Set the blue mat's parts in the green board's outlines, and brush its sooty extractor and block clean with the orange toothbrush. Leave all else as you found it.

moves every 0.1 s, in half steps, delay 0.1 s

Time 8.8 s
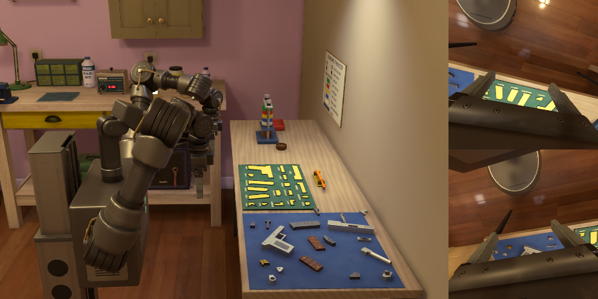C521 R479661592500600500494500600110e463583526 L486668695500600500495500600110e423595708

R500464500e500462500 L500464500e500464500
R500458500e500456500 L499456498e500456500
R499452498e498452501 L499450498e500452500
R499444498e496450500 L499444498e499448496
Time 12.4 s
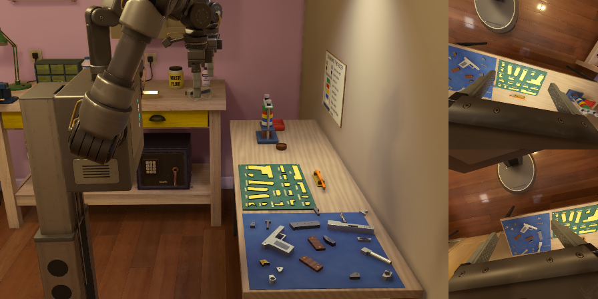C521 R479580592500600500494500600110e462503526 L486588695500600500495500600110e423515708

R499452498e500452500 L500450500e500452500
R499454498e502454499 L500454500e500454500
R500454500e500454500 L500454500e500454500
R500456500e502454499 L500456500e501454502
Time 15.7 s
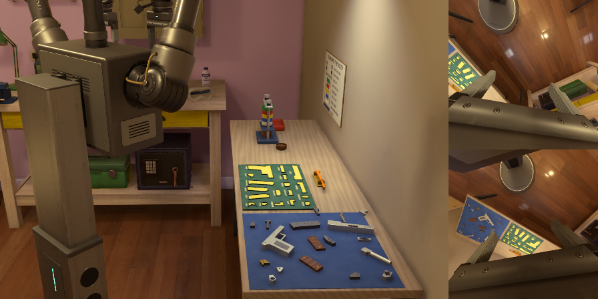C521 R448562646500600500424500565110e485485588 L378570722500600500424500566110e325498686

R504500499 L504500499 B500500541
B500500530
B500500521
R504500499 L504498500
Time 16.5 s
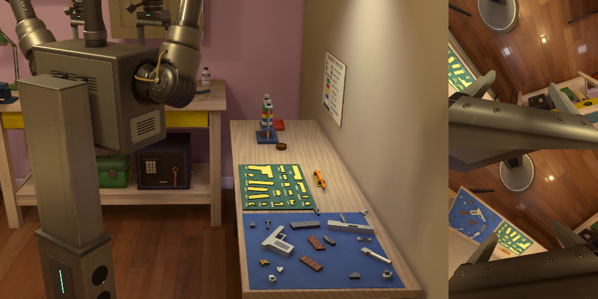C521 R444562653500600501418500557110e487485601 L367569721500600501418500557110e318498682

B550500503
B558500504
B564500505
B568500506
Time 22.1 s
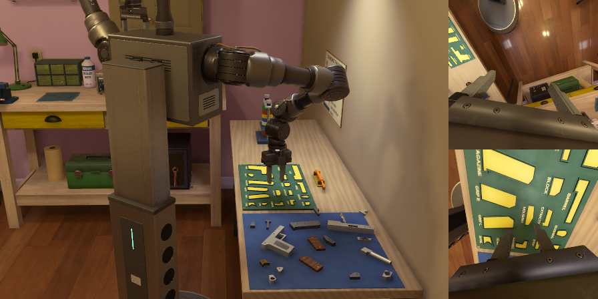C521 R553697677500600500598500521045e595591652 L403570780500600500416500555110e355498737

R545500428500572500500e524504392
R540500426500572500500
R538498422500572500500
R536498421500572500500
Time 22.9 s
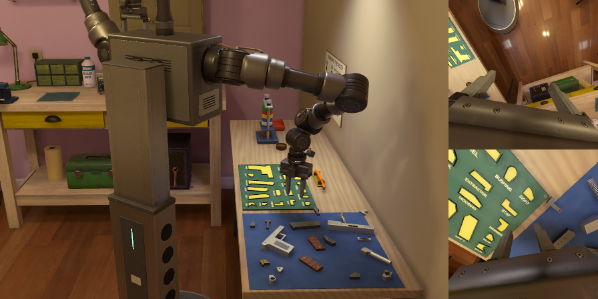C521 R566697649500600500577500436045e599589611 L403570780500600500416500555110e355498737

R519506406500572500500
R516510403499572498500
R514514404499568498500
R510520412500560500500
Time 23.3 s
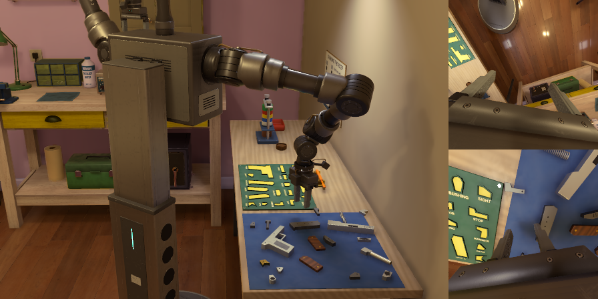C521 R570699631500600500540500408045e596586593 L403570780500600500416500555110e355498737

R508526428500550500500
R502532452500534500500
R501534476500518500500
R501524491
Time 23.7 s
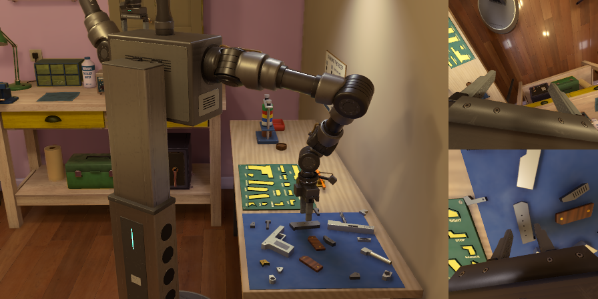C521 R571704620500600500515500401045e593585587 L403570780500600500416500555110e355498737

R499512498500502500500
hold
hold
hold
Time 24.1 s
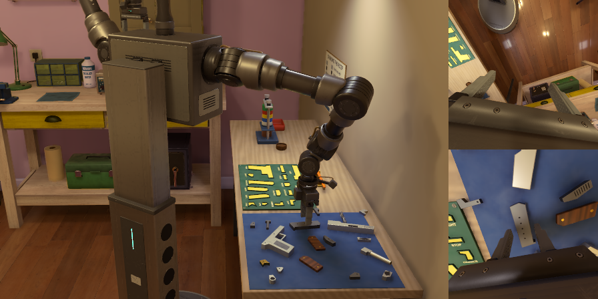C521 R571706620500600500514500401045e593586587 L403570780500600500416500555110e355498737

R500500500
hold
R500504500
R500512500
R498520501
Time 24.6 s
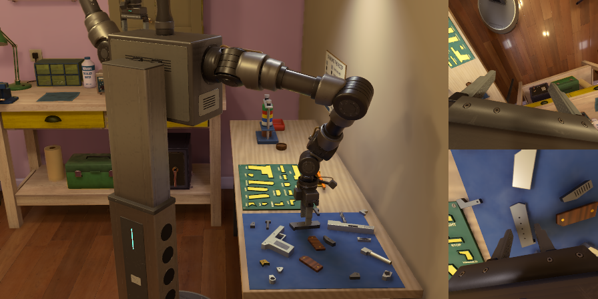C521 R571707620500600500515500401045e593587588 L403570780500600500416500555110e355498737

R498528501
R500528500
R500520500
R500508500
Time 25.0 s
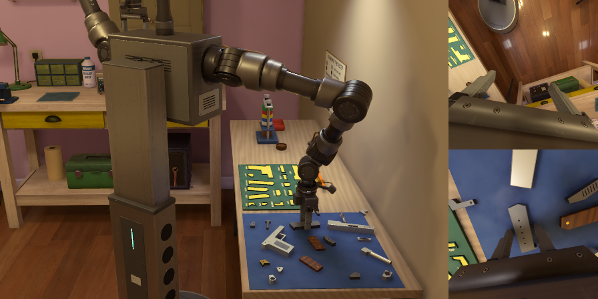C521 R571712620500600500515500401045e594590590 L403570780500600500416500555110e355498737

hold
hold
R500500500501500502478
hold
hold
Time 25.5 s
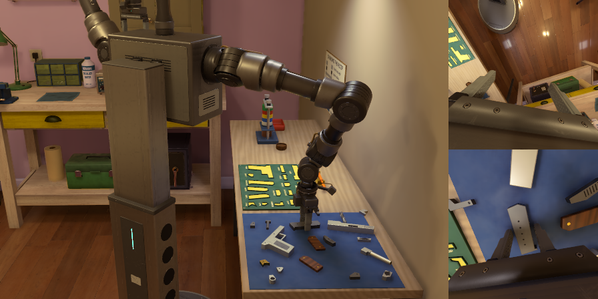C521 R570712620500600500515500401045e594590590 L403570780500600500416500555110e355498737

hold
hold
hold
hold
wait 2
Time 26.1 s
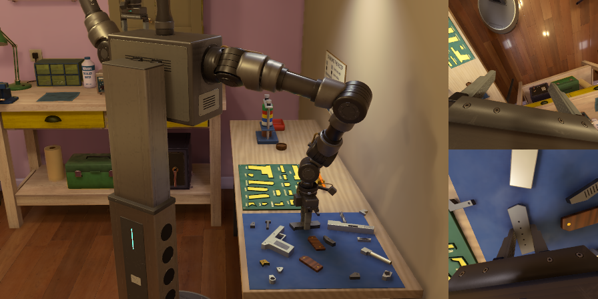C521 R571712620499600500515500401030e594590590 L403570780500600500416500555110e355498737

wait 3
R500496500
R500486500
R500474504
R494456517500502500500
R486442536500504500500
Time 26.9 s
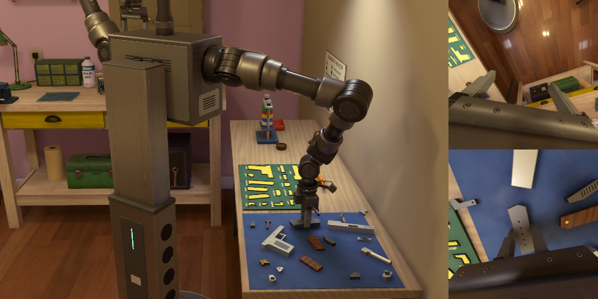C521 R570707621499600500514501401030e594587589 L403570780500600500416500555110e355498737

R477442567500508500500
R468454592498510501500
R461472614498510501500
R457484620498510501500e528536635
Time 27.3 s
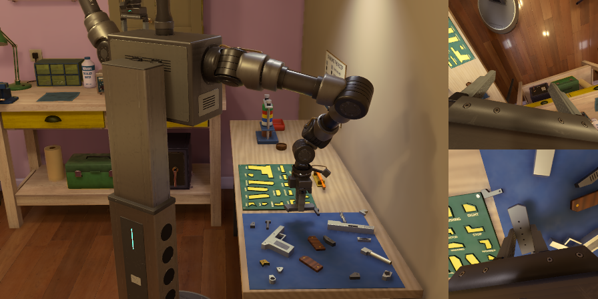C521 R565698636499600500508500400030e597589598 L403570780500600500416500555110e355498737

R456494623500512500500
R458498622499512498500
R455500621499512498500
R455500621500512500500
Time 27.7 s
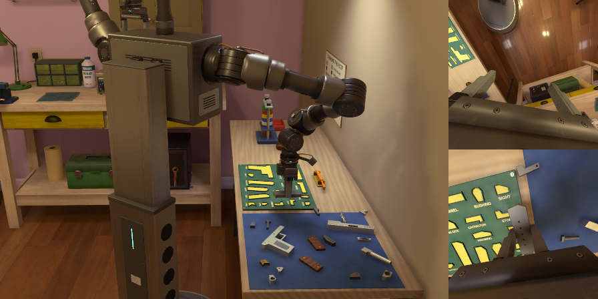C521 R556698659500600500501500400030e599596626 L403570780500600500416500555110e354497738

R455500621500512500500
R458500622500512500500e470514637
R456500623500512500500e461508636
R457502620500512500500
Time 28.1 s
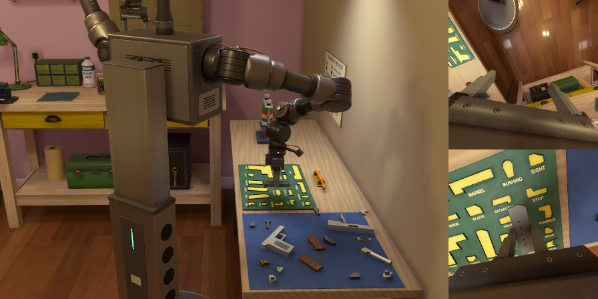C521 R548698682500600500493500400030e593599652 L403570780500600500416500555110e354497738

R457508618500512500500
R458516611500510500500
R466528593502508499500
R473538573502508499500
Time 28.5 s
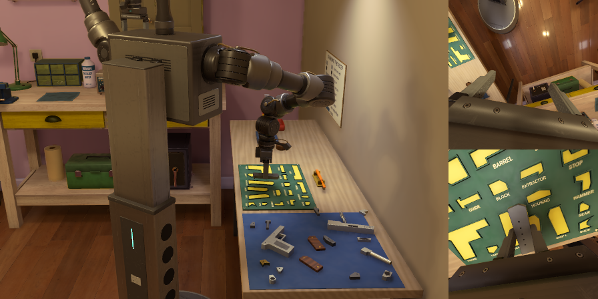C521 R539702705500600500486500401030e583602671 L403570780500600500416500555110e354497738

R485542543
R493538520
R500524504
R500512500
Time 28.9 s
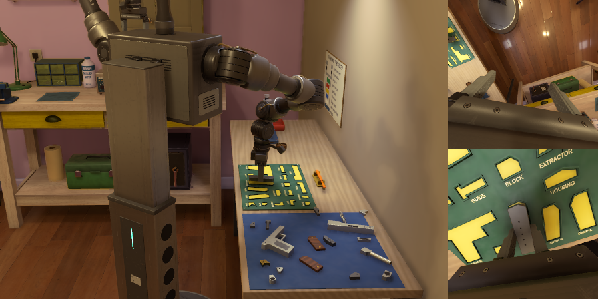C521 R538708709500600500484500401030e578607675 L403570780500600500416500555110e354498738

hold
hold
hold
hold
hold
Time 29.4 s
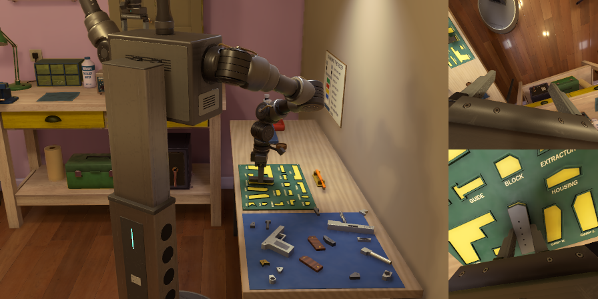C521 R538708709500600500484500401030e578608675 L403570780500600500416500555110e354498738

R503502501
R503506501
R501508502
R500510500
R500508500500502500500
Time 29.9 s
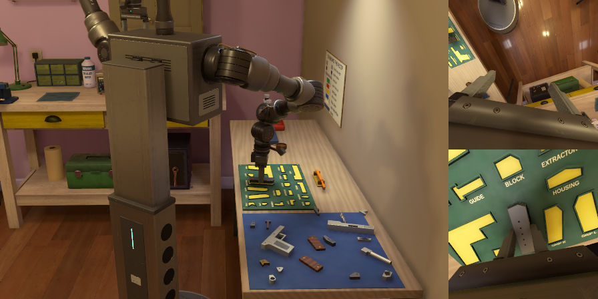C521 R538709710500600500484500401030e578608675 L403570780500600500416500555110e354498738

R500506500
hold
hold
hold
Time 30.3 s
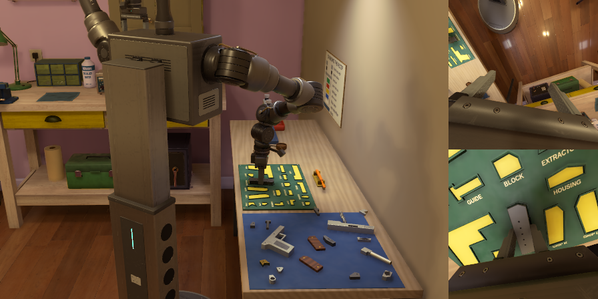C521 R538710709500600500483500401030e577609675 L403570780500600500416500555110e354498738

R500502500500500500510
R500502500500500500507
hold
hold
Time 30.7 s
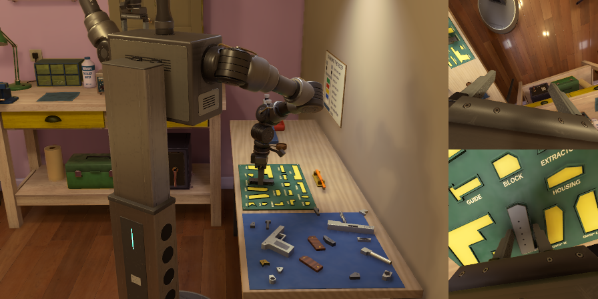C521 R538710709500600500483500401037e577609675 L403570780500600500416500555110e354498738

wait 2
R501500502
R501490502
R504476499
R510456483500502500500e523468489
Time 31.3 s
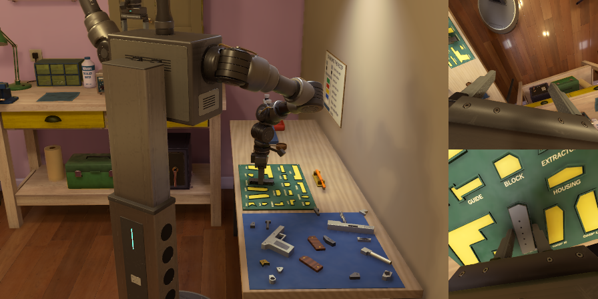C521 R538707709500600500483500401037e578608675 L403570780500600500416500555110e354498738

R521446461500504500500e536460473
R536448434500510500500e551460445
R550462409498512501500
R559478395498516501500
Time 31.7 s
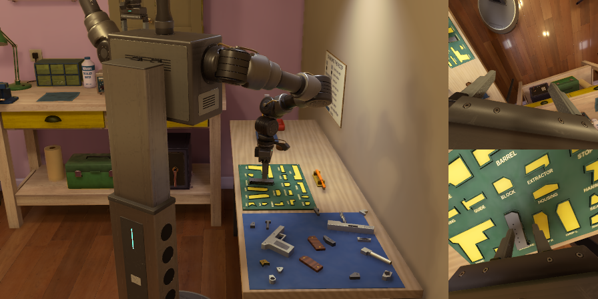C521 R544699699500600500478500402037e587601666 L403570780500600500416500555110e354498738

R563488389500516500500
R565496386500516500500
R563498389500516500500
R563500389500516500500e531474367
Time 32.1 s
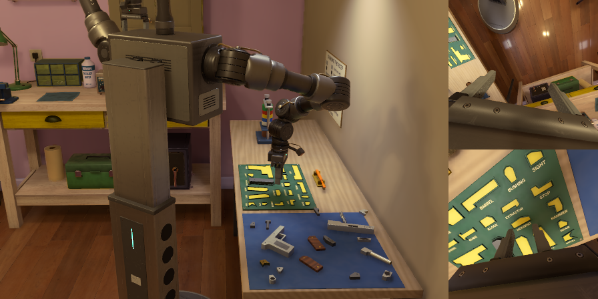C521 R556698678500600500468500405037e596598642 L403570780500600500416500555110e354498738

R563500389500516500500
R563500389500516500500
R563500389498516501500
R563500389500516500500
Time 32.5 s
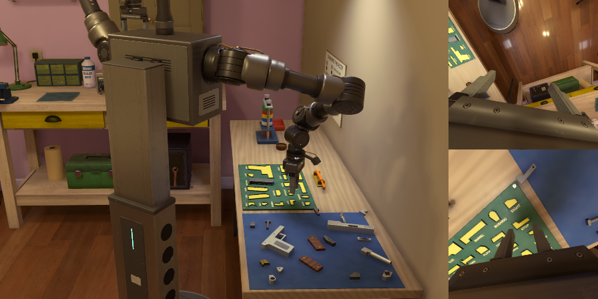C521 R570697655500600500457500410037e599592617 L403570780500600500416500555110e354498738

R563500389500516500500
R563500389500518500500
R562500390500516500500
R563500389500516500500
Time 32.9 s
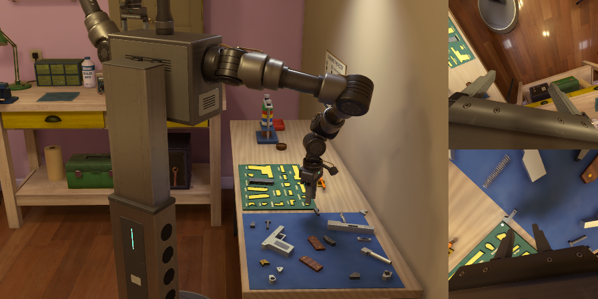C521 R581698637500600500448500414037e596585594 L403570780500600500416500555110e354498738

R563500389500516500500
R564500391500518500500
R562500390500516500500
R563500389500516500500
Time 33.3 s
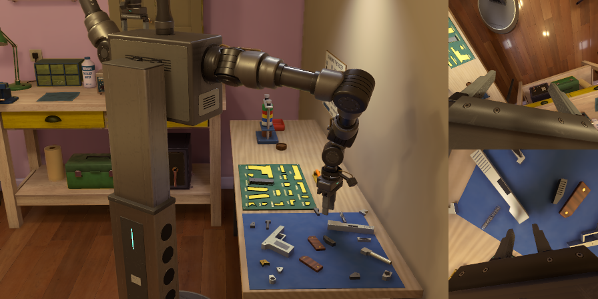C521 R594698613499600500439500421037e590578579 L403570780500600500416500555110e354498738

R563500389500516500500
R563500389500516500500
R562502391499516498500
R562506391499516498500
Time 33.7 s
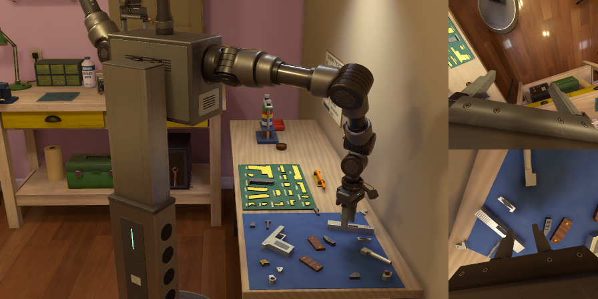C521 R607698592500600500431500428037e586573572 L403570780500600500416500555110e354498738

R558514397500516500500
R552522408500514500500
R539530431500510500500
R525536456497506499500
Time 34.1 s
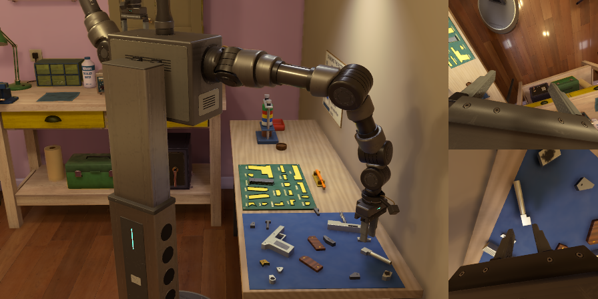C521 R615702577499600501425500434037e587575573 L403570780500600500416500555110e354498738

R513534478
R504524494499502498500
hold
R498502501
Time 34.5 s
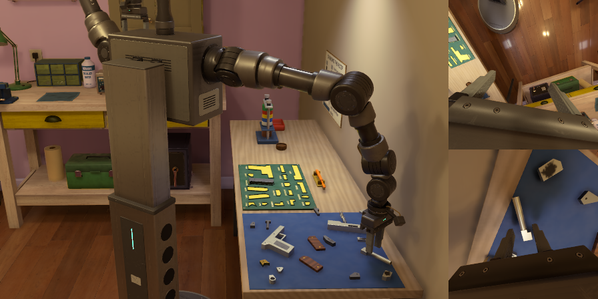C521 R617707575500600500424500435037e589580576 L403570780500600500416500555110e354498738

hold
hold
hold
R501506502500500500490
R501514502
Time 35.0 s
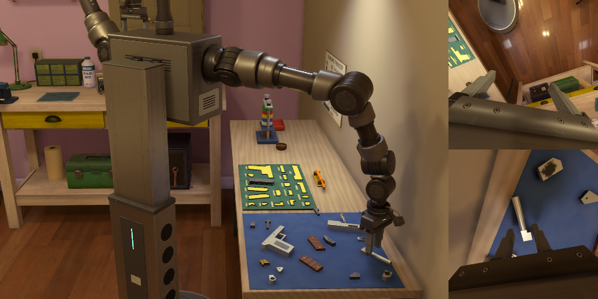C521 R617707575500600500424500435037e589580576 L403570780500600500416500555110e354498738

R501522502500498500500
R500526500
R500520500
R500514500
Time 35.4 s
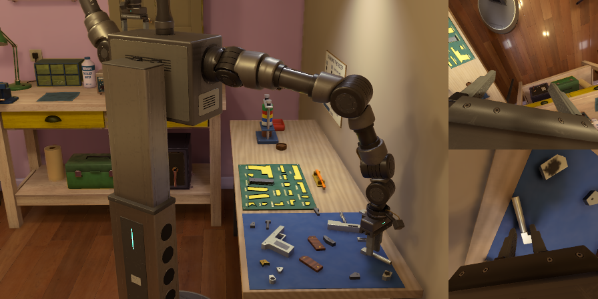C521 R617711575500600500425500434027e590584579 L403570780500600500416500555110e354498738

hold
hold
hold
R501500502500500500480
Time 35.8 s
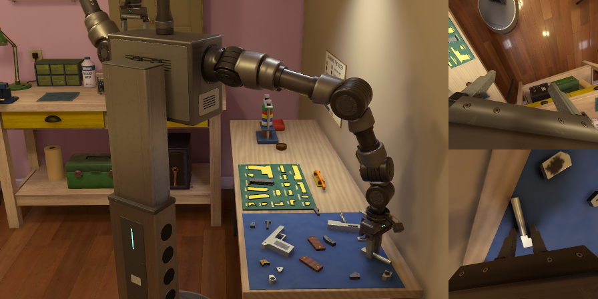C521 R617712575500600500425500434027e590584579 L403570780500600500416500555110e354498738

hold
hold
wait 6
R500498500
R500494500
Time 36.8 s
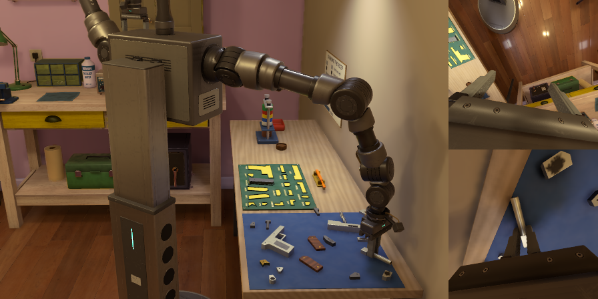C521 R617712575500600500425500434013e590584579 L403570780500600500416500555110e354498738

R498486501
R497474503
R494454517500504500500
R491440536500506500500
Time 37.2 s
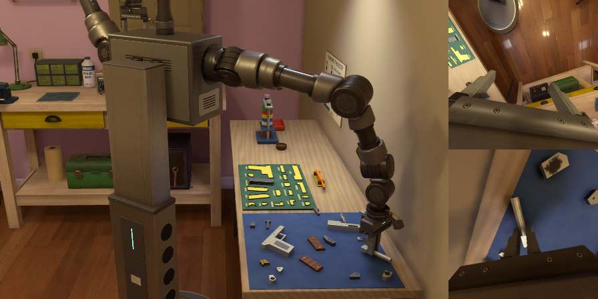C521 R617708576500600500424500435013e589580577 L403570780500600500416500555110e354498738

R482440568500512500500
R473454595501514502500
R467472617501518502500
R467484623501518502500
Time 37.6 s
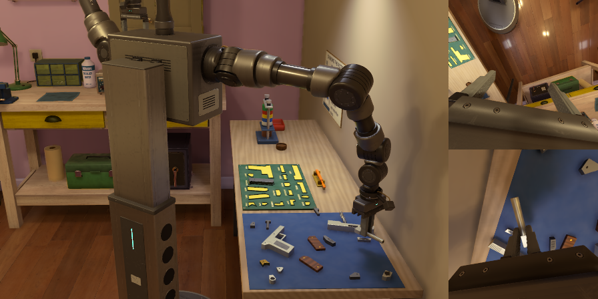C521 R611698595500600500418500443013e587574573 L403570780500600500416500555110e354498738

R466494625500520500500
R465498624500520500500
R463500624500520500500
R464500626500520500500
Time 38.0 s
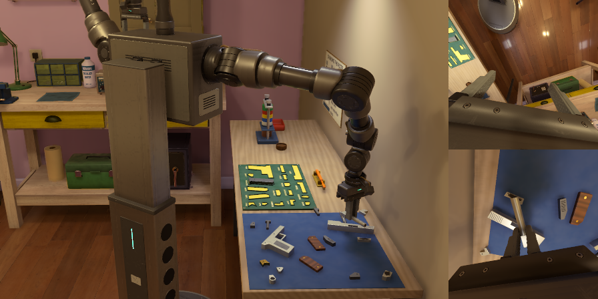C521 R605697615500600500412500453013e591579580 L403570780500600500416500555110e355498738

R466500625500520500500
R466500625500520500500e529534579
R464500626500520500500
R464500626500518500500
